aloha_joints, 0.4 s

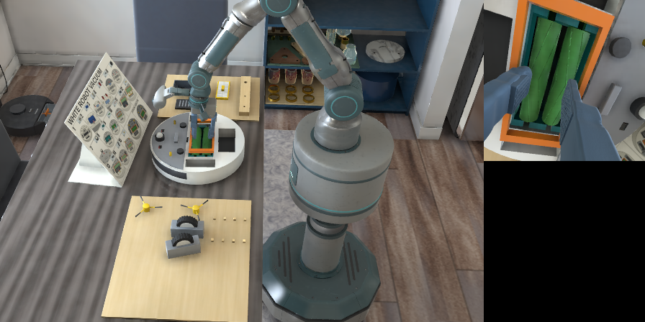R joints 5 29 119 2 28 82, 501 -36 854, 9 1 -100, 100 3 9, 41. Torso joints 129. Base. Camera 338 1475 2103, 0 -74 -67, -100 -2 2
[0.080, 0.513, 2.071, 0.033, 0.483, 1.430, 0.45, 0.129, 0.000, 0.000, 0.000]

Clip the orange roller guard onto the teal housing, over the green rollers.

[0.085, 0.528, 2.065, 0.013, 0.470, 1.444, 0.49, 0.129, 0.000, 0.000, 0.000]
